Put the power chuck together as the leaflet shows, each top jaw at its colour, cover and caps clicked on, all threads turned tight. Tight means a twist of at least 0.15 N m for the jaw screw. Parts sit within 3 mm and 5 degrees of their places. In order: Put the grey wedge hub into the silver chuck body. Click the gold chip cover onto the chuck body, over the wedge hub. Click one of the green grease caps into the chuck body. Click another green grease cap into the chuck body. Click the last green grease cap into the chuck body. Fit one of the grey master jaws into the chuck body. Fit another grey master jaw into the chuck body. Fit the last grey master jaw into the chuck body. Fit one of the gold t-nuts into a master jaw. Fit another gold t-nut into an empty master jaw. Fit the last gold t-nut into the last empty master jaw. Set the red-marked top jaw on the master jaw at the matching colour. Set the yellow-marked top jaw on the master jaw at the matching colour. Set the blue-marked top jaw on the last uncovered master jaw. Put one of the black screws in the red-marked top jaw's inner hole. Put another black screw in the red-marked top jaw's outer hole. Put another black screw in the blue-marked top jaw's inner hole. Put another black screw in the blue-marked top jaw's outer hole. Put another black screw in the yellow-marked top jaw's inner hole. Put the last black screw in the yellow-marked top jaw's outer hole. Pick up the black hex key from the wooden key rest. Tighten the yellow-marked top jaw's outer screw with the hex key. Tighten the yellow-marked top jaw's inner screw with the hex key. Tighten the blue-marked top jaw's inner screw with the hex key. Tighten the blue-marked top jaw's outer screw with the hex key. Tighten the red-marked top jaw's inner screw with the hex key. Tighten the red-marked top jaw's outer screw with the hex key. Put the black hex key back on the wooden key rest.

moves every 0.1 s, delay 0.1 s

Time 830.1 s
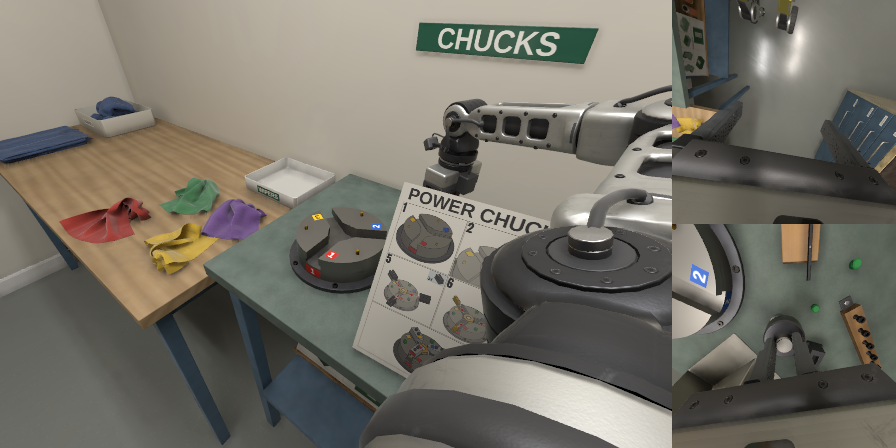C535 R558596389500600500583500555024e588528324 L410515238500600500440500420110e417480169 E447536

R490496500
R478494502500501500500
R463492503500502500500
R452492504500502500500
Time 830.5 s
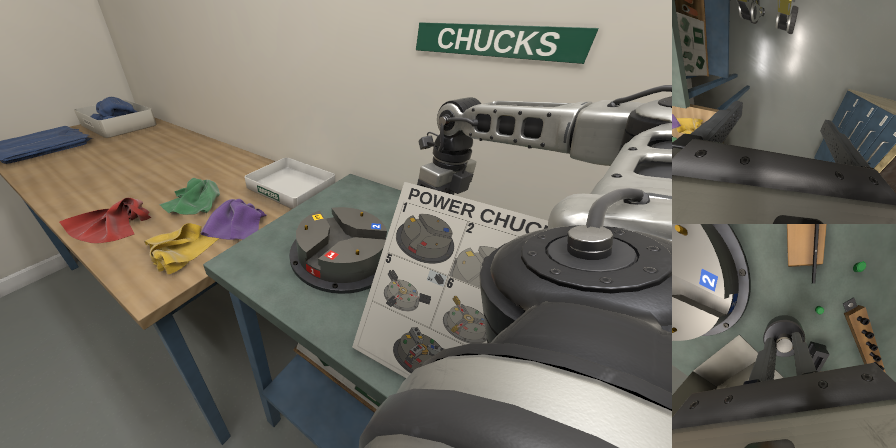C535 R554596389500600500583500555024e586529326 L410515238500600500440500420110e417480169 E447536

R443491504500502500500
R440491504500503500500
R438493503
R439496502500503501500
